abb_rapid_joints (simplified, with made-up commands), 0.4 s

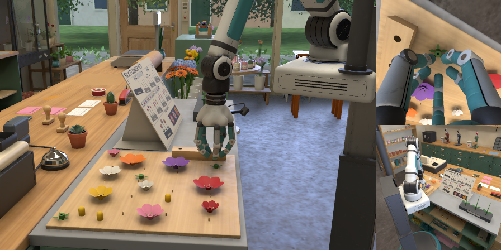R joints -60 36 121 0 23 -28, 278 378 61, 0 0 -100, 4 100 0, 27, tips 0 -22 146, 21 -7 146, 13 18 146, -13 18 146, -20 -7 147. Torso joints 822. Base. Camera -220 1408 484, 47 -83 -29, -87 -50 1
MoveAbsJ [-60.0,36.1,120.9,-0.2,22.7,-27.5], v10, fine, tool0;
g_MoveTo 27.5;
Set_thumb [0.0,-21.8,146.5];
Set_index [20.6,-7.0,146.4];
Set_middle [12.8,17.6,146.3];
Set_ring [-12.6,17.7,146.1];
Set_little [-20.4,-7.0,146.5];
Set_torso [821.7];
Set_base [0.0,0.0,0.0];

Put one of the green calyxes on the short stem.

MoveAbsJ [-60.1,37.5,121.9,-0.2,20.4,-27.4], v50, fine, tool0;
Set_index [21.1,-7.3,145.9];
Set_middle [12.6,17.9,146.4];
Set_ring [-12.7,18.1,146.3];
Set_little [-20.9,-6.4,146.1];
Set_base [-0.1,0.1,0.0];
